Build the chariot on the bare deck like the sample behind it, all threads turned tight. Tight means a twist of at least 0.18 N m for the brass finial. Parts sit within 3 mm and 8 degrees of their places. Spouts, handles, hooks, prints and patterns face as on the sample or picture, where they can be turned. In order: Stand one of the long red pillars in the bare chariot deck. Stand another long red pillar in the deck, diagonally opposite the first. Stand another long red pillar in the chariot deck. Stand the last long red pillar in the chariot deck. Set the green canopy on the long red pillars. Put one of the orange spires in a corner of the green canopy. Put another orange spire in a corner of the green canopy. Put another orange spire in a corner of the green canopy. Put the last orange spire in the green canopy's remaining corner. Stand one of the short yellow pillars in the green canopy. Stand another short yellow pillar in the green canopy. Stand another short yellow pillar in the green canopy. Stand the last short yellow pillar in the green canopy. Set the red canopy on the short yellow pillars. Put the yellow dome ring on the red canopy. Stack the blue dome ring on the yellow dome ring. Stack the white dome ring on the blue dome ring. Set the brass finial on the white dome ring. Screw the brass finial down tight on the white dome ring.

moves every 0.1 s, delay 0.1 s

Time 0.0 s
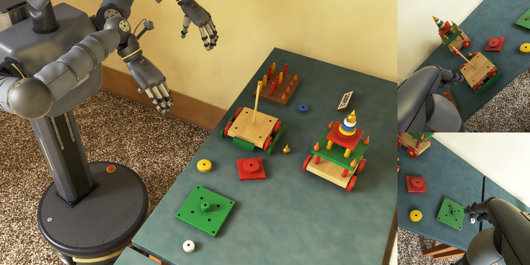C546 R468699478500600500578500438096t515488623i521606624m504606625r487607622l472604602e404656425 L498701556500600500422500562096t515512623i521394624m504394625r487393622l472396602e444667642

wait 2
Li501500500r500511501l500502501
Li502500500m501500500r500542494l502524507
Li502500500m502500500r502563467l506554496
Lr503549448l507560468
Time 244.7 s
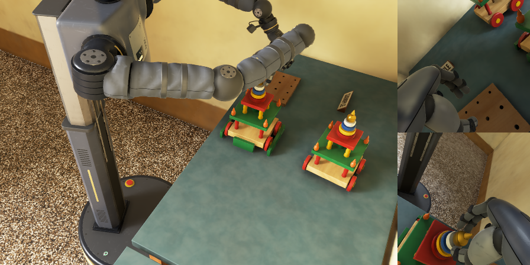C546 R552714516500600500415500552030t515524625i524569626m506569625r490540566l479539560e518668455 L578740575500600500421500561039t515481624i524426625m507426625r490460566l478461559e493679631

R501500502e500494501
Rm500496501e501495502
R500500499500503500500t500503499i500498499m500499500
R500500499500520500500t500510497i499494498m500497498r500500498l500501498
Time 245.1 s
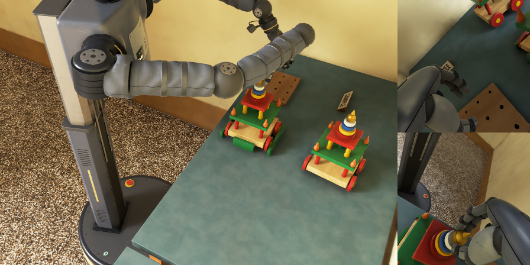C546 R552714517500600500415500552022t516528625i524565626m506565625r490540566l479539560e518666455 L578740575500600500421500561039t515481624i524426625m507426625r490460566l478461559e493680631

R500500500500538500500i499495498r500500497l501500497
R500500499500547500500l501501497e494508446
R500500499500548500500t502512496i499493498m500497499r500500497l501501497
R499500500501547500500t503515495i498491497m500495498r500500497e491496455
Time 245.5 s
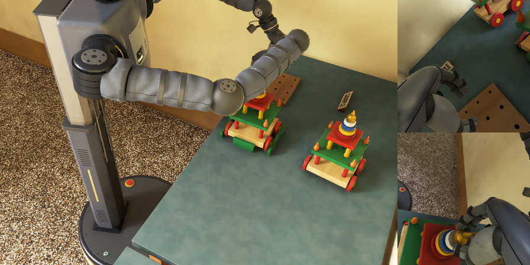C546 R552714516500600499448501585019t514530624i524564625m506564624r490540563l479539557e516669439 L578740575500600500421500561039t515481624i524426625m507426625r490460566l478461559e493679631

R500500501501546500500t503518494i498488497m499492497l500500498
R500499501501543500500t503519494r500500497l500500498
R500499501500540500500t503518494i498489497m500494498l500500498
R500500500500539500500t503519494m500494498r499501497l500501498e498474490
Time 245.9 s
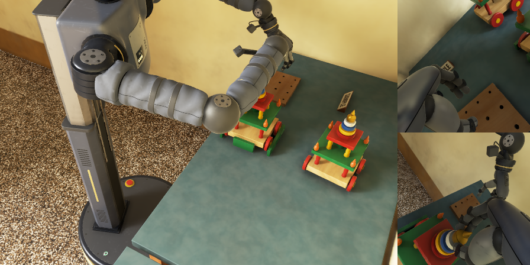C546 R552714516500600500513500599017t515531624i524563625m506563624r491540560l479540554e513666423 L578740575500600500421500561039t515481624i524426625m507426625r490460566l478461559e493679631

R500500500500538500500l500501498
R500500501500538500500t503515495i498491497m500496498r500501498
R501500501500541500500t503513496i499492497r500501499l500501499
R501500500500544500500
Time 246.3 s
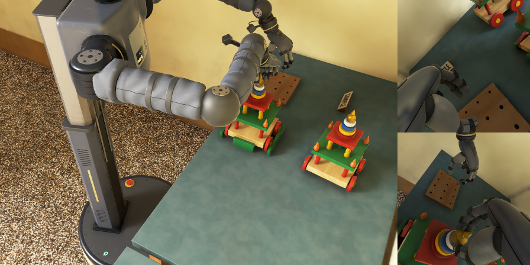C546 R552714516500600500559500581017t515531624i524563625m506563624r490541557l479541552e512657421 L578740575500600500421500561039t515481624i524426625m507426625r490460566l478461559e493680631

R501500500500548500500t503516495i498491497r500501499e509496529
R501500501500551500500m500496499r500501499
R501500501500552500500t503519494i498490497m500495498r500501499
R501500500499552500500t503521492i498488496m500493497e508503546
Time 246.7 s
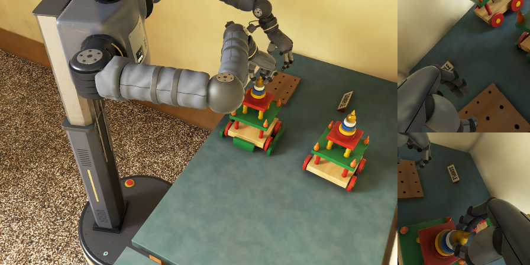C546 R552714516500600500597500526018t515531624i524563625m506563624r490542556l478542551e516656432 L578740575500600500421500561039t515481624i524426625m507426625r490460566l478461559e493679631

R502500500499552501500t504522492
R501500500499543500500
R500500499499523500500e501502521
hold
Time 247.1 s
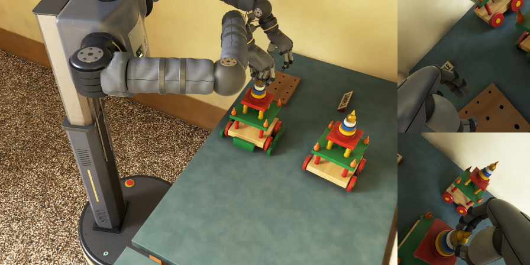C546 R552714517500600501588500453017t515531624i524563625m506563624r490543556l478542551e518659450 L578740575500600500421500561039t515481624i524426625m507426625r490460566l478461559e493679631

hold
hold
Rt502512497i499493498m500496499
R500500500t500501500i500499500m500499500
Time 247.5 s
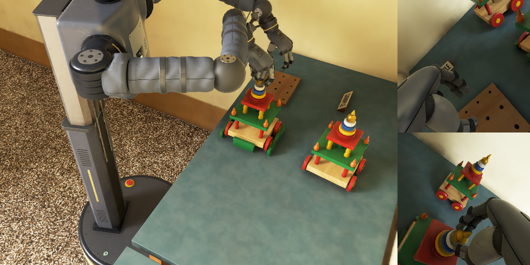C546 R552714517501600500582499443017t515531624i524563625m506563624r490543556l478542551e518658452 L578740575500600500421500561039t515481624i524426625m507426625r490460566l478461559e493680631

Rt500499500i500501500m500501500
Rt500498500i500503500m500503500
Rt500498500i500504500m500504500
Ri500503500
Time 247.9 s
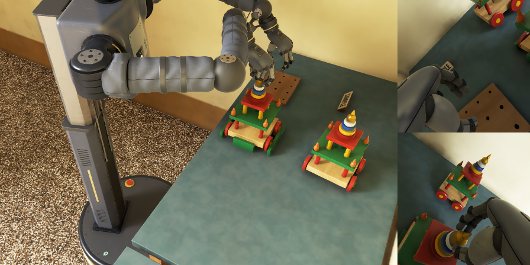C546 R552714517501600500582499443023t514527624i524565625m506565624r490543556l478542551e518658452 L578740575500600500421500561039t515481624i524426625m507426625r490460566l478461559e493680631

Rt501500499m500500499
Rt501500499m500499500
R500500500500497500500
R500500500500492500500
R500500499500484500500t500499500r500500501l500500501
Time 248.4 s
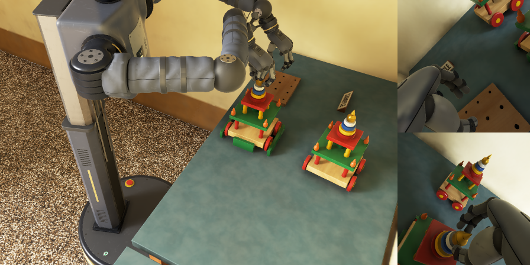C546 R552714517500600500583500444026t515526623i524568625m506566624r490543556l478542551e518658452 L578740575500600500421500561039t515481624i524426625m507426625r490460566l478461559e493680631

R500500499500474501500
R500500499500464501500i500501500m500502500r500498503l500500503
R499500499501456500500t500499501m500502501r500497503l501498504e495494461
R499500499501452500500r500498503
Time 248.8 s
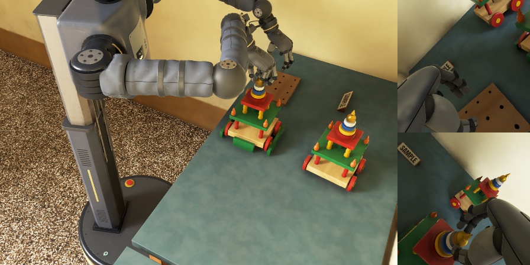C546 R552714517499600499598500478027t515525623i524568625m506566624r490542557l478542552e518657442 L578740575500600500421500561039t515481624i524426625m507426625r490460566l478461559e493680631

R499499499501452500500l501498503
R500500500501454500500m500501500r500500502l500499503e491500467 Le500500500
R500500500501457500500r500500502
R500499500501461500500i500501500r500500502l500500502
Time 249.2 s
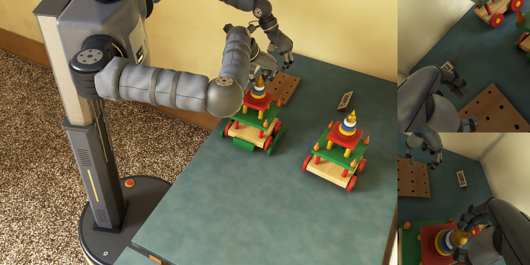C546 R552714516500600499588500547029t515525624i524569625m506568625r490540561l479539557e514656426 L578740575500600500421500561039t515481624i524426625m507426625r490460566l478461559e493679631

R501499500501463500500r500500502
R501500500501463500500r500500502l500500501
R500500500501463500500r500500502
R500500500500463500500
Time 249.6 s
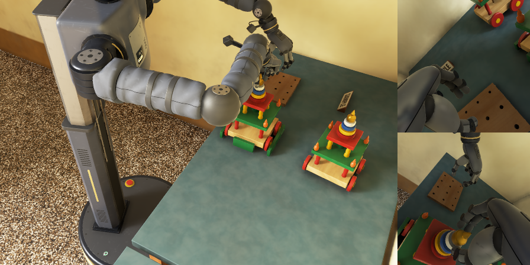C546 R552714516500600500554500584030t515525624i524569625m506569625r490540563l478539559e512658421 L578740575500600500421500561039t515481624i524426625m507426625r490460566l478461559e493679631

R500500500500460500500r500500502
R500500501500458500500
R500500501500456500500
R500500500500454499500e509505539
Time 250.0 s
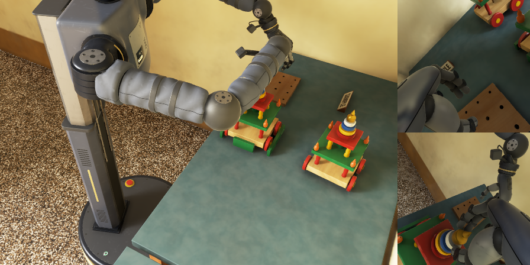C546 R552714516499600500492500600030t515525624i524570625m506569625r490540566l478539559e514666427 L578740575500600500421500561039t515481624i524426625m507426625r490460566l478461559e493679631

R500500500500454499500
R500499500500457500500
R499500500500473500500
R499500500500490500500
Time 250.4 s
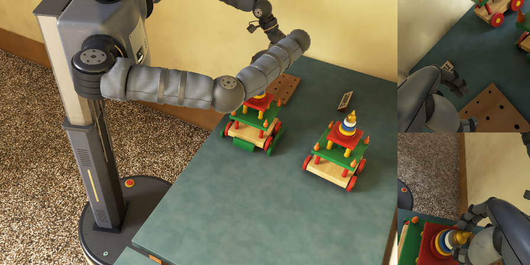C546 R552714517500600500432499573030t515525624i524570625m506569625r490540566l478539559e517667446 L578740575500600500421500561039t515481624i524426625m507426625r490460566l478461559e493680631

hold
hold
hold
hold
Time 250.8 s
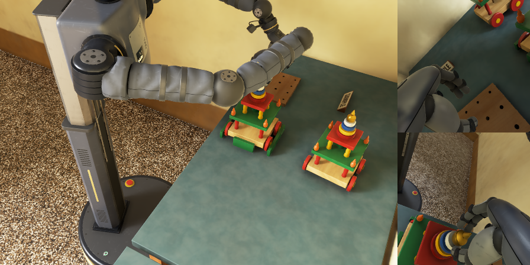C546 R552714516499600501425499566030t515525624i524570625m506569625r490540566l478539559e518667449 L578740575500600500421500561039t515481624i524426625m507426625r490460566l478461559e493680631

Rt500505500i500496500m500496500
R500500500499500499500
Rt500505500i500496500m500496500
R500499500500503500500t500501500m500499500
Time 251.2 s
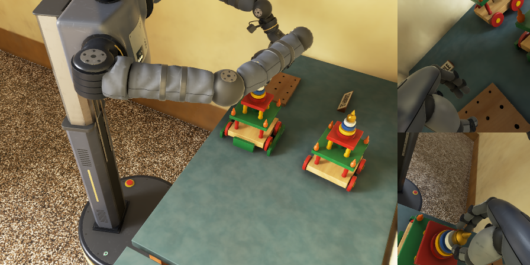C546 R552714517500600500425500567023t515528624i524567625m506566625r490540566l478539559e518667449 L578740575500600500421500561039t515481624i524426625m507426625r490460566l478461559e493680631

R500500500500520500500t501510497i499497499m500497499r500501499e498501476
R500500500500539500500t503523492i498490497m500491496r500500497l501500498
R499500499501546500500t504532486i498486495m499487494e492499450
R499499499501546500500t504529488r500500497l501501497
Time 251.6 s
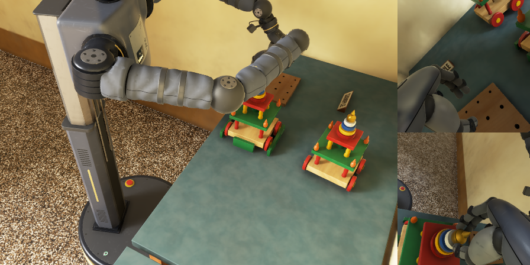C546 R553714517500600499448501586018t514531624i523565625m506563624r490540565l479539559e517667439 L579740575500600500421500561039t515481624i524426625m507426625r490460566l478461559e493679631

R498499500500545500500i498485495r500500497
R499499502500544500500t505525490m501489496r500500497l500500498
R499499502501541500500t506524491i498486496m501491497r500500497l500500498e495474481
R499499501500538499500t506521492i498489496m500492497r500500497l500500498e497475490
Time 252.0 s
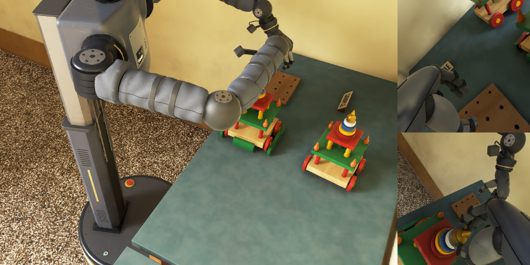C546 R552714516500600499513501599016t513532623i524564625m505562624r491540561l479540555e513663424 L578740575500600500421500561039t515481624i524426625m507426625r490460566l478461559e493679631

R499500500500537500500t506518494i498491497m500494497l500501498e499492496
R499500501500538500500t505515495i498492498m500495498r499501498l500501498
R500500501499541500500t505513496m500496499l500501498
R500500502499544500500m500496499r500501499
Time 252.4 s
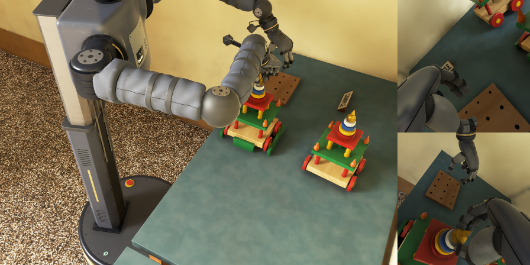C546 R552714516499600500559500581016t514532624i524565625m506562624r491540558l479541553e512657421 L578740575500600500421500561039t515481624i524426625m507426625r490460566l478461559e493679631

R501500502499548499500r500501499l500501499
R501500502499551499500t503514496
R501500501499552500500e510502545
R502500500499552500500t503515495i499491497r500501499
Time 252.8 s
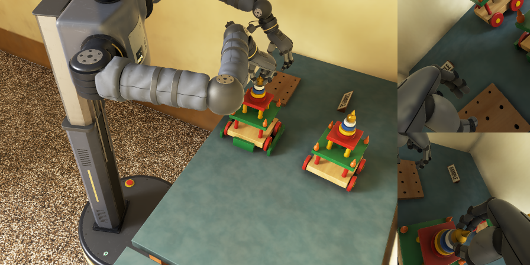C546 R552714517500600501599500517017t515531624i524565625m506562624r490541557l478542551e516657432 L578740575500600500421500561039t515481624i524426625m507426625r490460566l478461559e493680631

R502500500498553499500e505507548
R502501500498553500500e503504550
R501500500499541500500
R502500499499520500500t505519494i498492498m500496498r499501500
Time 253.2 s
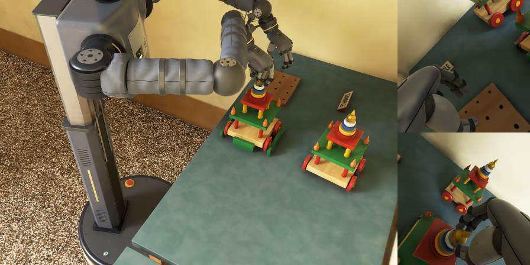C546 R552714517500600501582501443017t514530624i524564625m506561624r490542556l478542551e518659451 L578740575501600500421500561039t515481624i524426625m507426625r490460566l478461559e493680631

R502500498499506500500t505520494i498491498m500495498
Ri498491497
Ri498490497
Rt505518494
